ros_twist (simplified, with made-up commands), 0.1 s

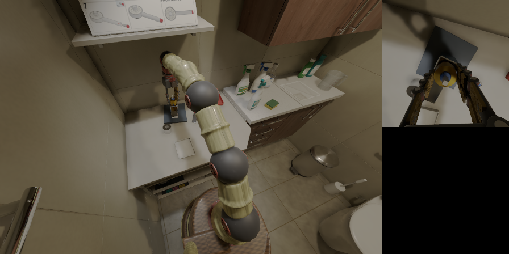R 778 151 151, 0 0 -100, 41 -91 0, 49. Base. Camera 53 177 752, 60 -13 -79, -21 -98 0

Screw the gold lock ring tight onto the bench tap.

twist: {linear: {x: 0.003, y: 0.001, z: -0.002}, angular: {x: 0.00, y: 0.00, z: 0.00}}
gripper: {position: 0.059}
cmd_vel: {linear: {x: 0.000, y: 0.000}, angular: {z: 0.00}}
